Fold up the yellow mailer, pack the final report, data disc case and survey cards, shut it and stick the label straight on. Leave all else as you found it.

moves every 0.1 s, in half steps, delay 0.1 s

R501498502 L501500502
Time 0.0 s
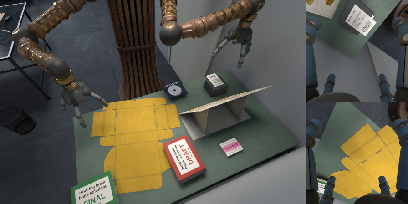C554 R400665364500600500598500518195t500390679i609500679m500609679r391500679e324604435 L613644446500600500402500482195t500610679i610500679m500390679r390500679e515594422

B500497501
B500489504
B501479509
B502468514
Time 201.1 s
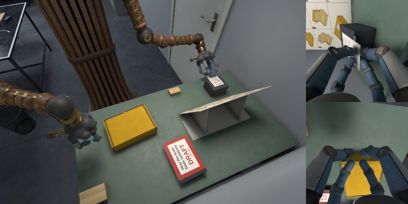C554 R415670322498600503532498595024t500478679i522500679m500522679r479500678e319599357 L597689448530550419421561508015t500517679i516500680m500482679r482500679e480627474

Lm500501499r506500499
Lr506500499
Lt500499499i499501499m499505497r503500498
L498496499t500495498i494501497m499510496r506500496
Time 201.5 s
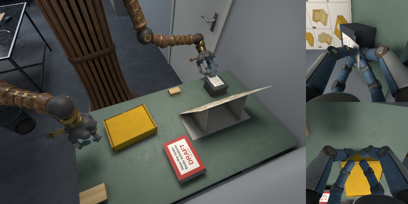C554 R415670322498600503532498595024t500478679i522500679m500522679r479500678e319599357 L597689448530550419421561508014t500517678i517499679m501483680r487500679e480627474

L497484501t500492497i489501495m499515494r510500494
L497468501t500493497i489500494m499515492r511499493
L497448501504500500500
L497428501508502502500
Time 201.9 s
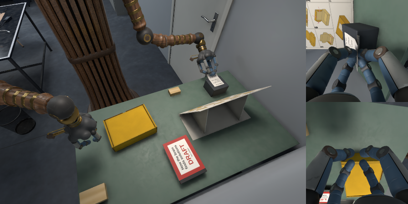C554 R415670322498600503532498595024t500478679i522500679m500522679r479500678e319599357 L597686447530550419421561508005t500513677i513500677m501489678r489500678e479627474

L496408495521502508500m499510494
L492396486532500512500e498496476
L465412468532498512500
L435440449525500510500r509500495
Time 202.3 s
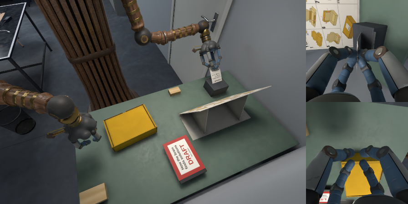C554 R415670322498600503532498595024t500478679i522500679m500522679r479500678e319599357 L596668447527564428418555517003t500513677i512501676m501489678r489500677e476627473

L414468441515500506500
L405486441505500503500
L401498443501500503500
L402500441501500503500
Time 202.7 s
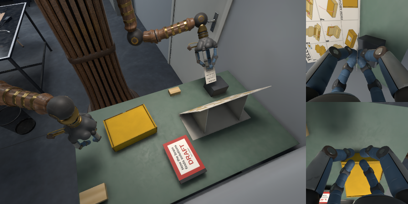C554 R415670322498600503532497595024t500478679i522500679m500522679r479500678e319599357 L580660435525574438415548523003t500513677i512501676m501489678r489500677e461632482

L405500441502498501500
L403500440502498501500
L402500441501500503500
L402500441501500503500
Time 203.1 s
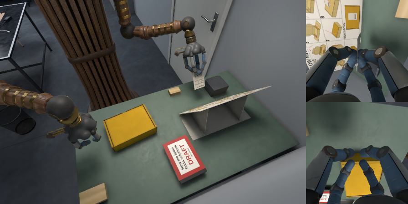C554 R415670322498600503532498595024t500478679i522500679m500522679r479500678e319599357 L560660422526576440414547523003t500513677i512501676m501489678r489500677e449632504

L404500442501500503500
L403498440502500504500
L405498441503500502500
L405498441502500501500t500498499i497499498m499506497r506500497
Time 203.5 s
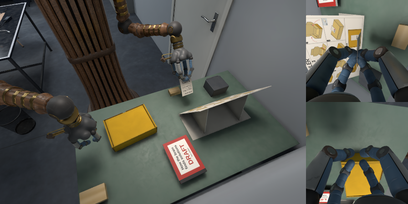C554 R415670322498600503532498595024t500478679i522500679m500522679r479500678e319599357 L539660409525578442413545523003t500513677i512501676m501489678r489500677e444631515

L405498441501498503500
L406500443
L406504443498500499500e502498513
L406506443495500497500
